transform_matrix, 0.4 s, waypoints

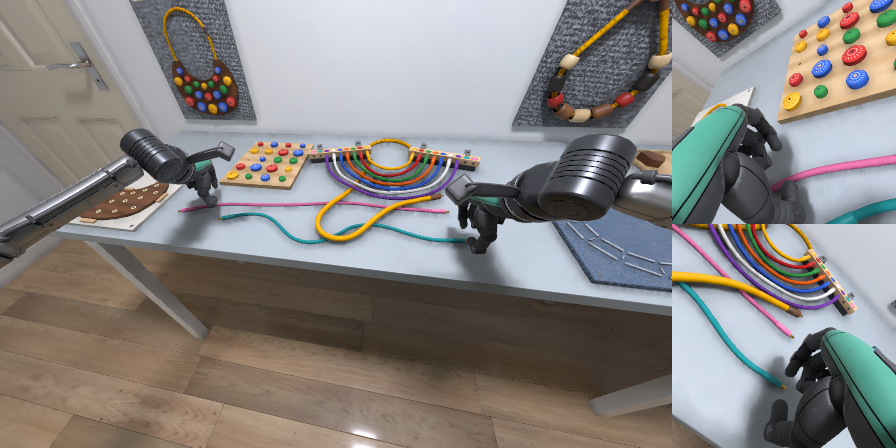R 552 -151 44, 0 0 -100, 99 11 0, 15, tips 17 26 106, 17 68 108, 6 43 74, -10 40 66, -21 39 59. L 635 407 33, 14 6 -99, -90 -42 -15, 21, tips 17 -21 106, 17 -71 108, 6 -43 74, -10 -40 66, -22 -39 60. Base. Head 10 27. Camera 218 16 378, 70 16 -69, 17 -98 -5
right matrix: -0.107 0.994 0.003 0.552 0.994 0.107 -0.003 -0.151 -0.004 0.003 -1.000 0.044; gripper: 0.015; thumb: 0.017 0.026 0.106; index: 0.017 0.068 0.108; middle: 0.006 0.043 0.074; ring: -0.010 0.040 0.066; little: -0.021 0.039 0.059
left matrix: 0.420 -0.897 0.139 0.635 -0.907 -0.416 0.061 0.407 0.003 -0.152 -0.988 0.033; gripper: 0.021; thumb: 0.017 -0.021 0.106; index: 0.017 -0.071 0.108; middle: 0.006 -0.043 0.074; ring: -0.010 -0.040 0.066; little: -0.022 -0.039 0.060
base: 0.000 0.000 0.000
head: 0.178 0.474

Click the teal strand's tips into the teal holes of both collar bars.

right matrix: -0.107 0.994 0.003 0.552 0.994 0.107 -0.004 -0.151 -0.004 0.003 -1.000 0.044; thumb: 0.017 0.025 0.106
left matrix: 0.421 -0.906 0.038 0.593 -0.907 -0.420 0.022 0.366 -0.004 -0.044 -0.999 0.031; gripper: 0.017; thumb: 0.017 -0.025 0.107; index: 0.017 -0.068 0.108; little: -0.021 -0.039 0.060
head: 0.179 0.475
